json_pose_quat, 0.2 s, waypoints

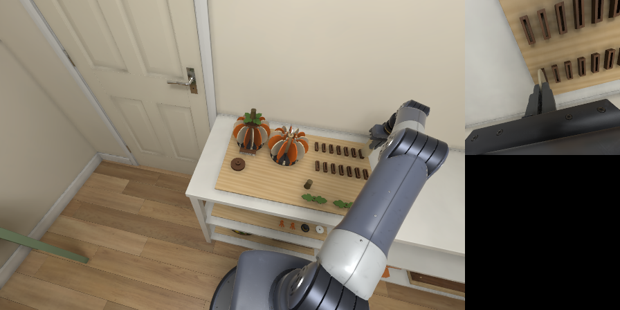R 699 -308 931, 18 -1 -98, 0 100 -1, 3. Base. Camera 15 169 1589, 60 14 -79, 22 -97 0
{"arm": {"position": [0.699, -0.308, 0.931], "rotation": [0.092, 0.000, 0.996, -0.004], "gripper": 0.003}, "base": [0.000, 0.000, 0.000]}

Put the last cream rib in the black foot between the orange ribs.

{"arm": {"position": [0.699, -0.309, 0.952], "gripper": 0.000}}
